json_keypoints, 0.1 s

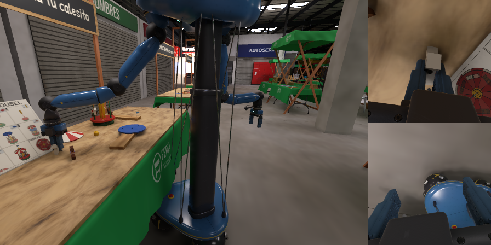R 42 -562 771, 0 0 -100, -98 18 0, 94. L 63 759 795, 0 0 -100, 25 97 0, 16. Base. Camera -927 484 1168, 88 -38 -28, -40 -92 1
{"right": {"points": [42.0, -562.0, 891.0, 97.8, -572.5, 771.0, -14.4, -552.2, 771.1]}, "left": {"points": [63.2, 758.4, 914.7, 67.3, 775.8, 794.8, 58.4, 741.4, 794.7]}, "base": [0.0, 0.0, 0.000]}

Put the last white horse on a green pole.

{"left": {"points": [63.2, 758.3, 919.5, 65.4, 768.3, 799.5, 60.4, 748.9, 799.5]}}
